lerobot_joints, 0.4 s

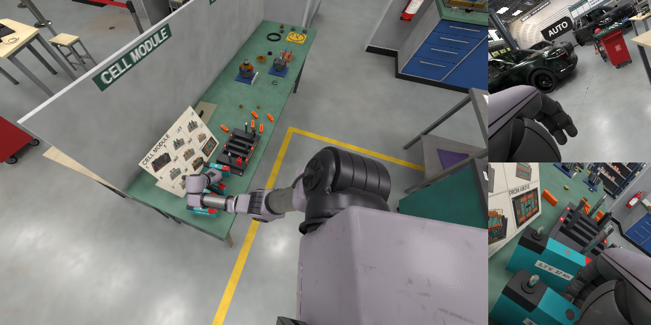R joints 13 7 56 -29 -82 113, 417 -448 884, 0 0 -100, -32 -95 0, 25, tips 15 25 125, 22 65 126, 5 65 126, -11 40 66, -27 38 60. L joints -57 8 135 -1 -23 17, 229 275 1049, 30 -14 -94, -95 -10 -29, 42, tips 15 -18 124, 23 -75 125, 5 -75 125, -13 -76 122, -34 -76 109. Torso joints 682. Base. Camera 173 -67 1779, 10 -51 -86, -98 -19 0
{"right_j1.pos": 13.4, "right_j2.pos": 7.3, "right_j3.pos": 56.2, "right_j4.pos": -28.6, "right_j5.pos": -82.2, "right_j6.pos": 113.4, "right_grip.pos": 26, "right_thumb_x.pos": 14.6, "right_thumb_y.pos": 25.3, "right_thumb_z.pos": 124.8, "right_index_x.pos": 22.1, "right_index_y.pos": 65.3, "right_index_z.pos": 125.6, "right_middle_x.pos": 5.0, "right_middle_y.pos": 65.2, "right_middle_z.pos": 126.1, "right_ring_x.pos": -11.3, "right_ring_y.pos": 39.9, "right_ring_z.pos": 66.0, "right_little_x.pos": -27.0, "right_little_y.pos": 37.5, "right_little_z.pos": 59.7, "left_j1.pos": -57.3, "left_j2.pos": 8.2, "left_j3.pos": 134.6, "left_j4.pos": -0.5, "left_j5.pos": -22.8, "left_j6.pos": 17.4, "left_grip.pos": 43, "left_thumb_x.pos": 15.2, "left_thumb_y.pos": -18.3, "left_thumb_z.pos": 123.9, "left_index_x.pos": 23.0, "left_index_y.pos": -75.0, "left_index_z.pos": 125.2, "left_middle_x.pos": 5.0, "left_middle_y.pos": -75.0, "left_middle_z.pos": 125.3, "left_ring_x.pos": -13.3, "left_ring_y.pos": -75.8, "left_ring_z.pos": 121.7, "left_little_x.pos": -34.1, "left_little_y.pos": -75.9, "left_little_z.pos": 109.3, "t1.pos": 681.7, "forward.pos": 0.0, "left.pos": 0.0, "turn_left.pos": 0.0}

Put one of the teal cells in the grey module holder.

{"right_j1.pos": 13.4, "right_j2.pos": 7.3, "right_j3.pos": 56.1, "right_j4.pos": -28.6, "right_j5.pos": -82.1, "right_j6.pos": 113.4, "right_grip.pos": 7, "right_thumb_x.pos": 18.7, "right_thumb_y.pos": 58.5, "right_thumb_z.pos": 113.0, "right_index_x.pos": 21.1, "right_index_y.pos": 51.5, "right_index_z.pos": 120.2, "right_middle_x.pos": 5.0, "right_middle_y.pos": 50.6, "right_middle_z.pos": 119.1, "right_ring_x.pos": -11.3, "right_ring_y.pos": 39.9, "right_ring_z.pos": 61.8, "right_little_x.pos": -27.0, "right_little_y.pos": 37.6, "right_little_z.pos": 55.4, "left_j1.pos": -57.3, "left_j2.pos": 8.1, "left_j3.pos": 134.6, "left_j4.pos": -0.5, "left_j5.pos": -22.8, "left_j6.pos": 17.3, "left_grip.pos": 44, "left_thumb_x.pos": 15.3, "left_thumb_y.pos": -18.1, "left_thumb_z.pos": 123.9, "left_index_x.pos": 22.8, "left_index_y.pos": -74.7, "left_index_z.pos": 125.1, "left_middle_x.pos": 5.0, "left_middle_y.pos": -74.3, "left_middle_z.pos": 125.0, "left_ring_x.pos": -13.4, "left_ring_y.pos": -75.6, "left_ring_z.pos": 121.7, "left_little_x.pos": -34.3, "left_little_y.pos": -75.6, "left_little_z.pos": 109.4, "t1.pos": 681.6, "forward.pos": 0.1, "left.pos": 0.2, "turn_left.pos": 0.0}
